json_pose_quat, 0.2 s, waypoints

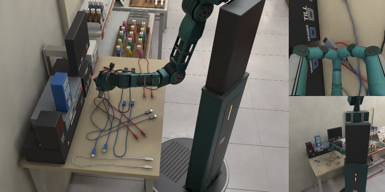R 385 310 72, 46 -4 -89, -89 -3 -46, 0, tips 0 -6 134, 9 5 137, -7 4 138. Base. Camera -583 1110 1220, 47 -55 -69, -75 -66 1
{"arm": {"position": [0.385, 0.310, 0.072], "rotation": [0.152, -0.694, 0.680, -0.182], "gripper": 0.000, "thumb": [0.000, -0.006, 0.134], "index": [0.009, 0.005, 0.137], "middle": [-0.007, 0.004, 0.138]}, "base": [0.000, 0.000, 0.000]}

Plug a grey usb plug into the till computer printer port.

{"arm": {"position": [0.349, 0.359, 0.090], "rotation": [0.192, -0.787, 0.562, -0.166], "gripper": 0.014, "thumb": [0.000, 0.008, 0.122], "index": [-0.014, -0.008, 0.112], "middle": [0.018, -0.010, 0.111]}}
